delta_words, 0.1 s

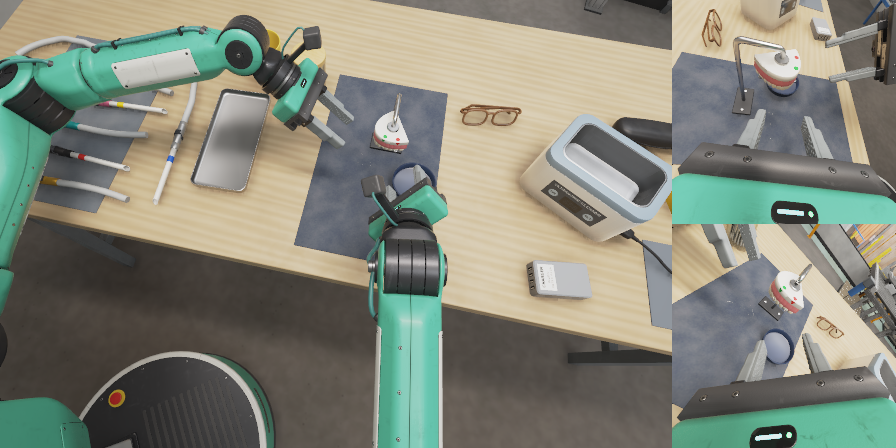R 126 531 285, 13 52 84, 69 -66 30, 50. L 20 538 399, 74 61 -28, -29 -9 -95, 50. Camera 1461, 2 93 37, 100 -2 0

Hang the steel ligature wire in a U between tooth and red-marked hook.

R right 0 L right 3 down 11 away 8 tipaway 6 cw 7 tipleft 4
